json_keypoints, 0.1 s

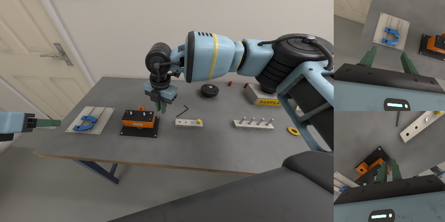R 514 -73 108, 1 1 -100, -69 -72 -1, 14. L 497 314 159, 57 -15 -81, -26 -97 -1, 66. Base. Head -14 47. Camera 193 -19 447, 66 -16 -73, -24 -97 0
{"right": {"points": [513.5, -74.6, 228.2, 525.9, -60.8, 108.5, 502.7, -85.1, 108.0]}, "left": {"points": [428.6, 331.4, 255.7, 486.0, 271.9, 158.6, 508.3, 355.2, 159.1]}, "base": [0.0, 0.0, 0.000], "head": [-0.240, 0.820]}

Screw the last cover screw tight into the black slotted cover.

{"right": {"points": [509.7, -97.4, 223.2, 516.2, -80.0, 103.5, 503.5, -111.1, 103.0]}, "left": {"points": [428.7, 331.1, 255.3, 486.0, 271.7, 158.2, 508.3, 355.0, 158.7]}, "head": [-0.239, 0.819]}
